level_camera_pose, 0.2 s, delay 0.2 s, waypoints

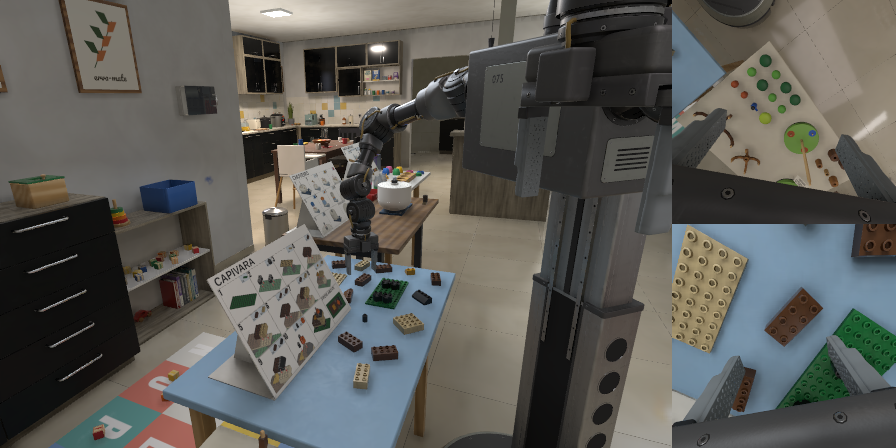R 71 553 1235, 0 100 -1, 94 0 35, 83. L 201 82 315, 0 100 0, 27 0 -96, 110. Base. Camera 619, -1 30 95, 100 3 0
R518638559500600499594500535083 L550521329500600500527500404110 B500500500

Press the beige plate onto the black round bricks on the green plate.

R495637567500600500596500470083 B499500500
